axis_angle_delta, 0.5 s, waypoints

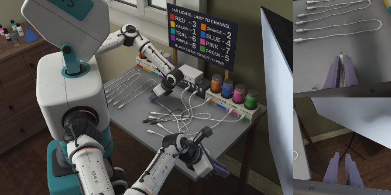R 471 -350 952, 65 0 -76, 0 -100 0, 17. L 399 297 808, -33 54 -78, 85 52 0, 11. Base. Camera 120 -908 1801, 16 77 -62, 96 -27 -9

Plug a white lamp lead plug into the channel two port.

right position: 0.0 0.0 0.0
left position: 2.5 1.7 4.8; rotation: -0.33 -0.03 -0.94 20.3; gripper: 0.0
